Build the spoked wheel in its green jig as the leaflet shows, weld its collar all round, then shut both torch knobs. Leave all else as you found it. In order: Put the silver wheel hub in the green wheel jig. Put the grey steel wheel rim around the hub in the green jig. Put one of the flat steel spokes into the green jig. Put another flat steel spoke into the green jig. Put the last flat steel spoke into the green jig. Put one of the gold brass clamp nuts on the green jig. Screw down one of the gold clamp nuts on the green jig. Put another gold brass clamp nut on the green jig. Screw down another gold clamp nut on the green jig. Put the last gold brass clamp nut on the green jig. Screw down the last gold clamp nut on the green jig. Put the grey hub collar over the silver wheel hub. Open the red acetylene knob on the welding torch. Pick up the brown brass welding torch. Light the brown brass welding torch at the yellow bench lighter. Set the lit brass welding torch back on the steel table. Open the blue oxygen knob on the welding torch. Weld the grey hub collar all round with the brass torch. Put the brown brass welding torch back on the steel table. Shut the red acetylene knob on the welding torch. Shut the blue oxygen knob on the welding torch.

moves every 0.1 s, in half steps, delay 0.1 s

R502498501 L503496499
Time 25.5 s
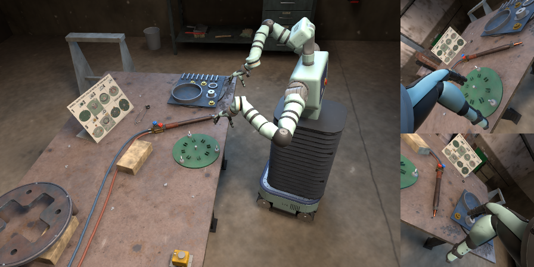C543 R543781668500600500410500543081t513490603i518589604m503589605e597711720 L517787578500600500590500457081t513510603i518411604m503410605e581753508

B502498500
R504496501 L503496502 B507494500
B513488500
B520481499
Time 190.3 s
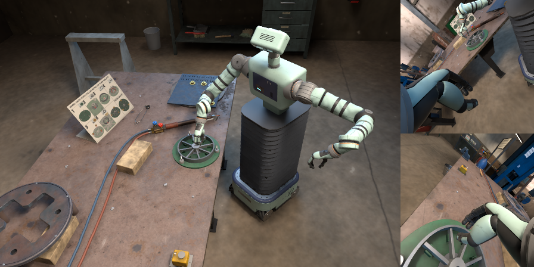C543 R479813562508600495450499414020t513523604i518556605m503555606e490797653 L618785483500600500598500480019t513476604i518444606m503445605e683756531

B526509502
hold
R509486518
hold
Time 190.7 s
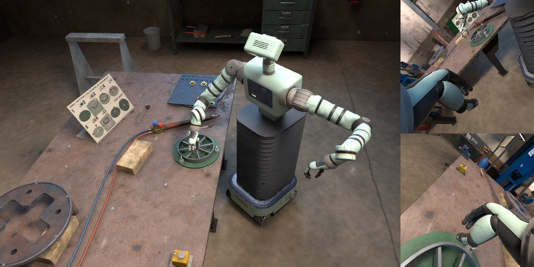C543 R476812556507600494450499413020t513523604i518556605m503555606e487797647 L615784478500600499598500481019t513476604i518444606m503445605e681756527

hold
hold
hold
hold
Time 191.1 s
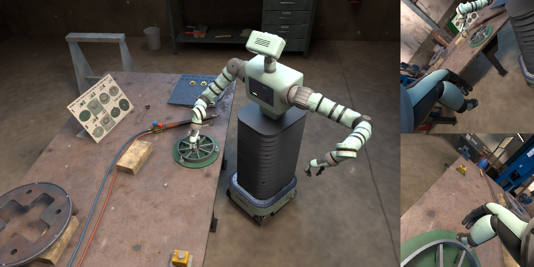C543 R475813555508600495450500413020t513523604i518556605m503555606e487797647 L614785476501600500598499481019t513476604i518444606m503445605e680756526

R503492507500500500500
hold
hold
hold
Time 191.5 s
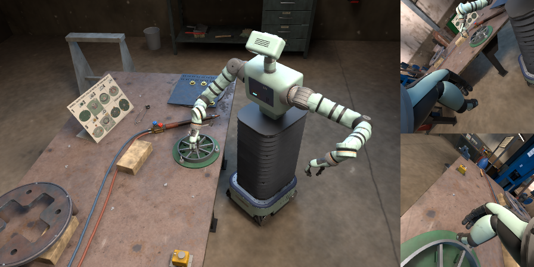C543 R475812556508600495450500413020t513523604i518556605m503555606e487796647 L615785478500600500598500481019t513476604i518444606m503445605e680756526

Rt500495501i500506501m500503500
Rt500485502i501517502m500512501
Rt500474501i501526501m501524502
Rt500473499i502525499m502528500
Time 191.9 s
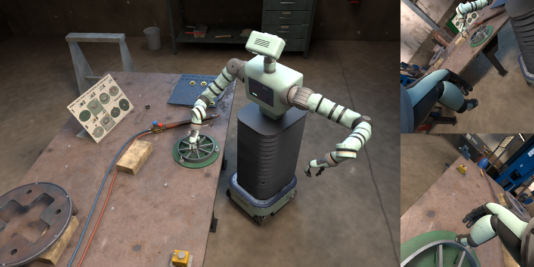C543 R475812555508600495450500413045t513511606i519571608m503566607e487796647 L615785477500600500598500481019t513476604i518444606m503445605e680756526

Rt500478497i501518497m502524498
Rt500488497
hold
hold
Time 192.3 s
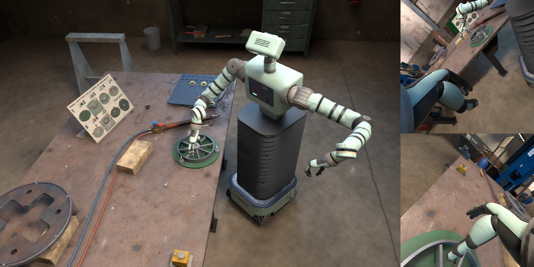C543 R475812555508600495450500413081t512490603i520589604m505590605e487796647 L615785477500600500598500481019t513476604i518444606m503445605e680756526

hold
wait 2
R486498527500502500500t500509501i500494501m500495500
R472498556500504500500t500515501i500488501m500489500
R460500577500504500500t500516501i500487500m500487500
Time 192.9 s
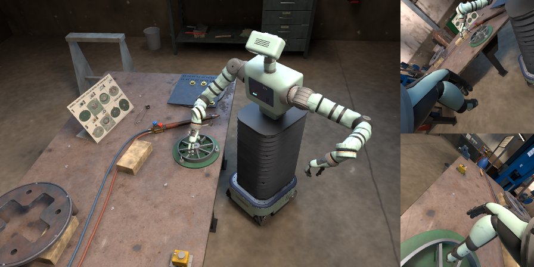C543 R473812559508600495449500414080t513494604i520585605m505588605e486797652 L615785477500600500598500481019t513476604i518444606m503445605e680756526

R452500588502506501500t500513500i500489499m500487500
R450500594502506501500t500511500i500489500m500487500
R449500596502506501500t500507500i500494500m500489500
R449500596502506501500t500505500i500494500m500495500e505492581
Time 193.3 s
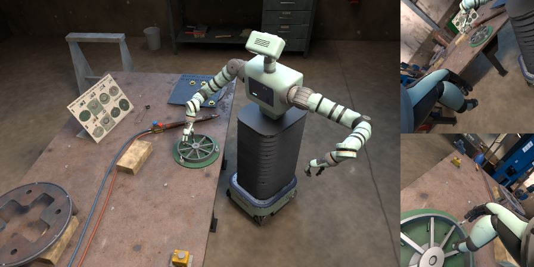C543 R463813579507600495446500416048t513510604i520570605m505571605e484795671 L615785477500600500598500481019t513476604i518444606m503445605e680756526

R449500596502506501500t500501500i501500500m500501500e510490577
R448502598503506499500t500507500i500497500m500499500e512484576
R449502596503506499500t500501500m500498500e514482572
R451502597502506501500t500504500i500497500m500497500e518482570
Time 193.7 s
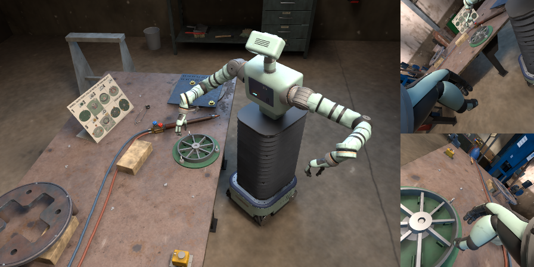C543 R452813600507600496442501419041t513515604i520567605m505568605e488792688 L615785477500600500598500481019t513476604i518444606m503445605e680756526

R454500599502506501500t500498500i500499500e522482568
R462500602502506501500t500498500e525482566
R471502603502506501500e531482565
R480502605502508501500e538482562
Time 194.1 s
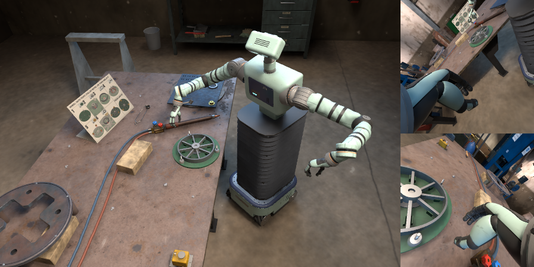C543 R442814622506600496438500421039t513514604i520565605m505566605e494788704 L615785477500600500598500481019t513476604i518444606m503445605e680756526

R486500606502508501500e544484559
R489502609502506501500e547486556
R493504609502506501500e548488550
R495502608503506499500e547488544
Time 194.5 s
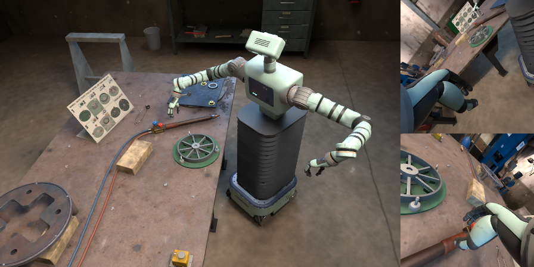C543 R439815646505600496434500425040t512513604i520565605m505566605e505785716 L615785477500600500598500481019t513476604i518444606m503445605e680756526

R495502608503506499500e546490536
R495502608502506501500e544492532
R495502608502506501500e541492528
R495502608503506499500e536494522
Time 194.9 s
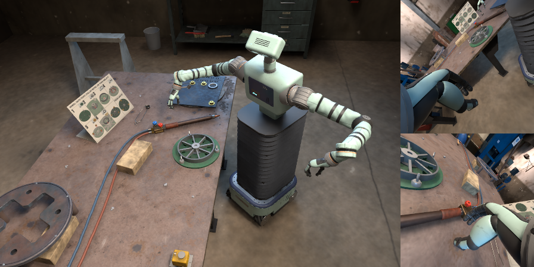C543 R438815670504600497431500428040t512513604i520565605m505566605e515783724 L615785477500600500598500481019t513476604i518444606m503445605e680756526

R495502608503508499500
R499504608502508501500
R503504609503506502500
R512502607503506502500
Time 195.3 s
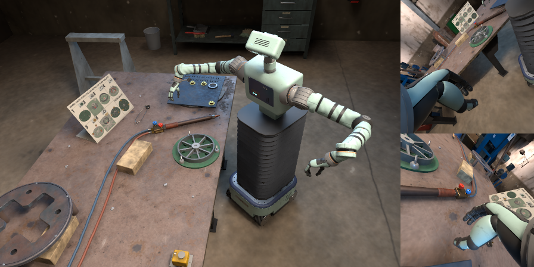C543 R437816694503600497427500431040t512513604i520565605m505566605e522782728 L615785478500600500598500481019t513476604i518444606m503445605e680756526

R520504606503506499500
R528504604503506499500
R535502601502506501500e532500510
R541502600502506501500
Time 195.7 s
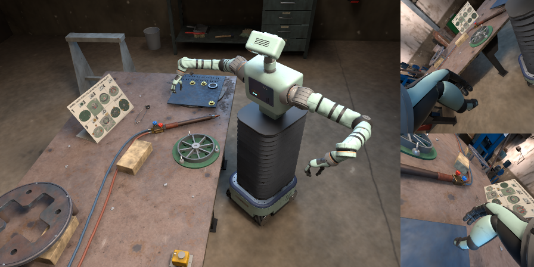C543 R443817721501600498424500435040t512513604i520565605m505566605e530781731 L615785478500600500598500481019t513476604i518444606m503445605e680756526

R543504600503508499500
R545504598501508498500
R543504597500506500500
R543502597502506501500
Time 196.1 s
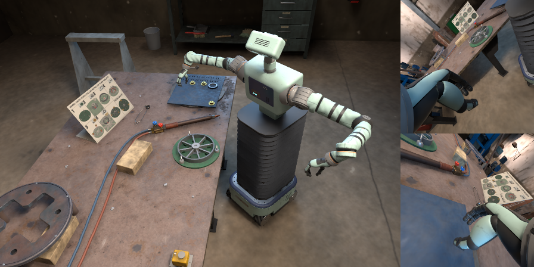C543 R451817740501600498421500438040t512513604i520565605m505566605e535778733 L615785478500600500598500481019t513476604i518444606m503445605e680756526

R541502593503506499500
R535504580503504499500
R530506566503504499500
R524508550503504499500
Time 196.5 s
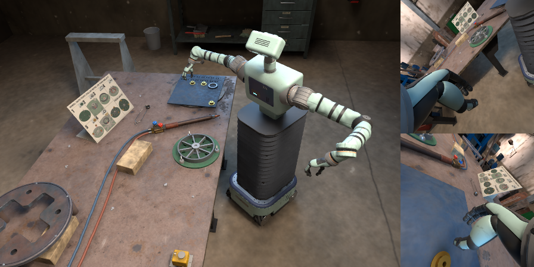C543 R461819761500600499419499442040t512513604i520565605m505566605e536775734 L615785478500600500598500481019t513476604i518444606m503445605e680756526

R517508538
R512512525501502498500
R507514514
R503508507
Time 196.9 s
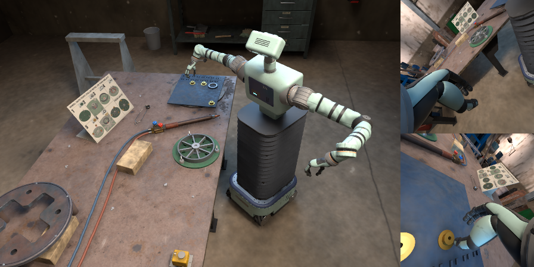C543 R464821767500600499418500443040t512513604i520565605m505566605e534775734 L615785478500600500598500481019t513476604i518444606m503445605e680756526

hold
hold
hold
hold
R499498497
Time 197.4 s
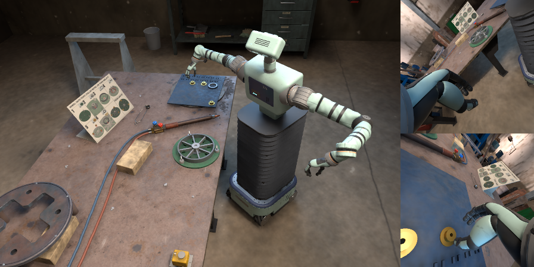C543 R464822768500600500418500443040t512513604i520565605m505566605e533775734 L615785478500600500598500481019t513476604i518444606m503445605e680756526

hold
hold
hold
R501520498
R501540498
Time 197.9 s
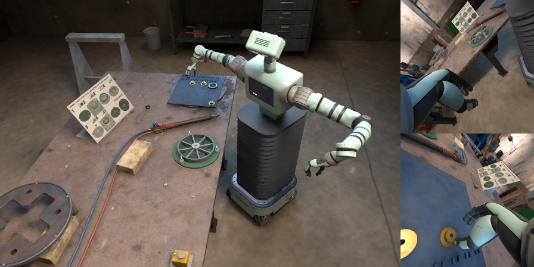C543 R464822767500600500418500443040t512513604i520565605m505566605e533776734 L615785478500600500598500481019t513476604i518444606m503445605e680756526

R500542500
R498538499
R500530500
R501522498
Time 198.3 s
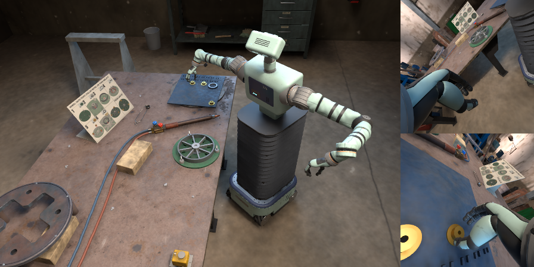C543 R464832767500600500418500443040t512513604i520565605m505566605e530779731 L615785478500600500598500481019t513476604i518444606m503445605e680756526

R501510498
R500502500
hold
Rt500503500i500498500m500498500
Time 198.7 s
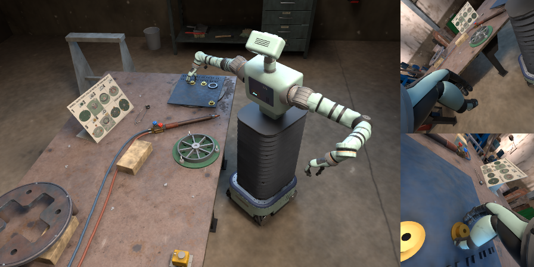C543 R464835767500600500418500443040t512513604i520565605m505566605e530780731 L615785478500600500598500481019t513476604i518444606m503445605e680756526

Rt500508500i500492500m500492500
Rt500512500i500488500m500488500
Rt500511500i500489500m500488500
Rt500502500i500501500m500501500
Rt501510497i499499499m500499498
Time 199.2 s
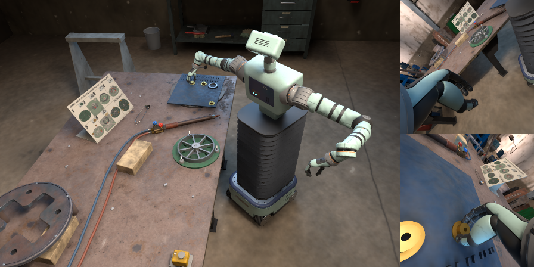C543 R464835767500600500418500443022t513521605i520555606m505557606e530780731 L615785478500600500598500481019t513476604i518444606m503445605e680756526

Rt503522491i498494497m500493495
Rt503527488i498488496m499487494
Rt501517493i499491497m500490496
Rt501517494i499488497m500487496
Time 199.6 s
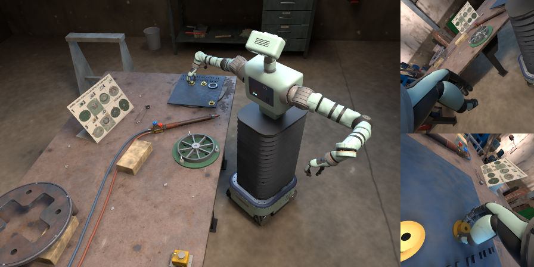C543 R464835767500600500418500443019t514526603i519557605m505559604e530780731 L615784478500600500598500481019t513476604i518444606m503445605e680756526

R500494500m500487496
R500480500
R500466500
R501460498
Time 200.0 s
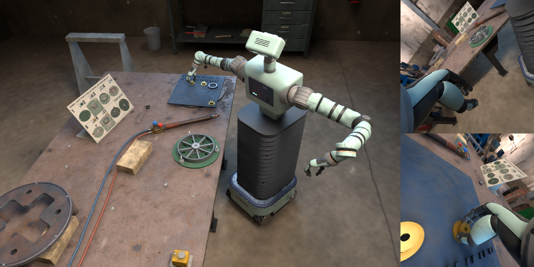C543 R463832767500600500418500443019t513524604i520555605m505557605e531779732 L615784478500600500598499481019t513476604i518444606m503445605e680756526

R503458499t501522492
R502462501t502525490i499489496m500487495
R500470500t502528488i498487495m500485494
Rt502529487i498486495
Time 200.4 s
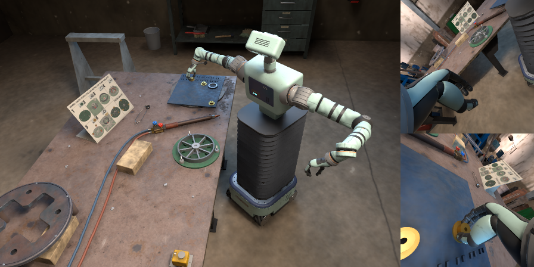C543 R464824767500600500418500443019t513524604i520554605m505557605e533776734 L615785478500600500598500481019t513476604i518444606m503445605e680756526

R500494500
hold
hold
R494480481
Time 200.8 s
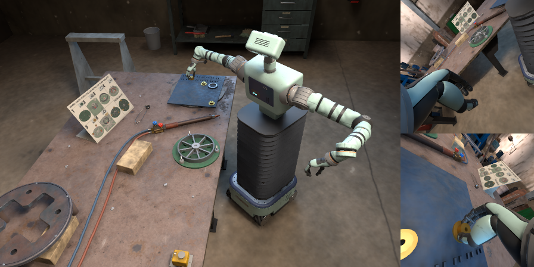C543 R463823767500600500418500443019t511525604i520554605m506557605e533776734 L615784478500600500598500481019t513476604i518444606m503445605e680756526

R482466459t504528488m498484493
R467474434
R456486415
R453492405499500502500e501524488
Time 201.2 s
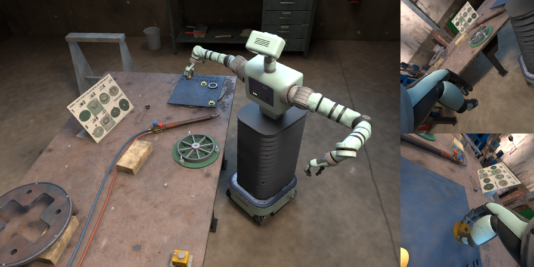C543 R458819756501600500418501443018t511525604i520554604m505557605e537777734 L615785478500600500598500481019t513476604i518444606m503445605e680756526

R452494400
R456496398
R464498396
R473496394
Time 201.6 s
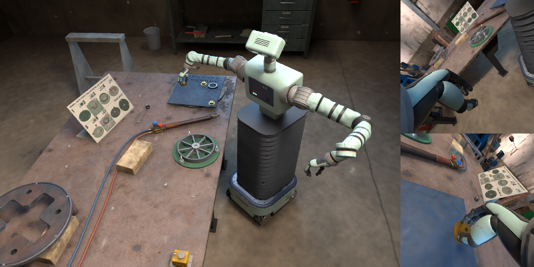C543 R448819734500600501418501443018t512525604i520554604m504557605e535781731 L615785478500600500598499481019t513476604i518444606m503445605e680755526

R481496393
R489496391e492516490
R495496390e491518489
R499496391e486516488
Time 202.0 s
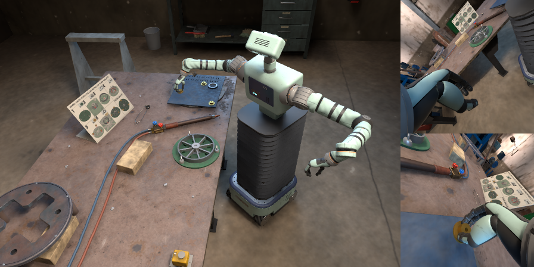C543 R444819710500600501418500443018t512525604i520554604m504557605e533784729 L615785478500600500598499481019t513476604i518444606m503445605e680756526

R499496391
R499496391
R502496390
R507496394e466516479
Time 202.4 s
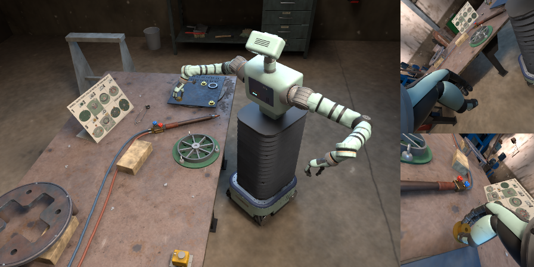C543 R444819685500600501418500443018t512525604i520553604m504557605e527786727 L615785478500600500598499481019t513476604i518444606m503445605e680756526

R512496394e463520472
R517496393t505527489i498488496e461518471
R524496393e460518470
R532496396e462520467
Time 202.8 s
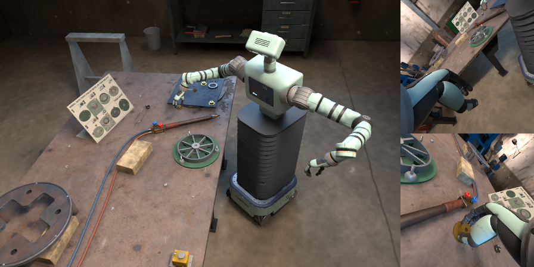C543 R446819661500600501418500443018t512525604i520554605m504557605e518790720 L615785477500600500598499481019t513476604i518444606m503445605e680756526

R535496398e462522460
R537496399e459526453
R538496402t502526489e458528445
R534496407e460528441
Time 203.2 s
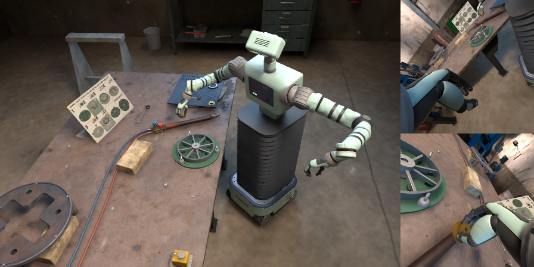C543 R454819638500600501418500443018t514525604i519554605m504557605e509796710 L615785477501600500598499481019t513476604i518444606m503445605e680756526

R530496417e467526439
R527500431
R522502447t501525490i499488496
R517504461
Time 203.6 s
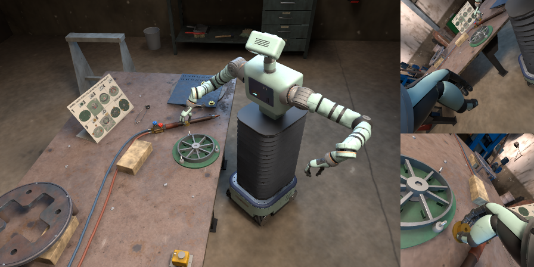C543 R460819620500600500418500443018t514525604i519554605m504557605e503801698 L615785477500600500598499481019t513476604i518444606m503445605e680756526

R512506472
R507512483
R503514492
hold
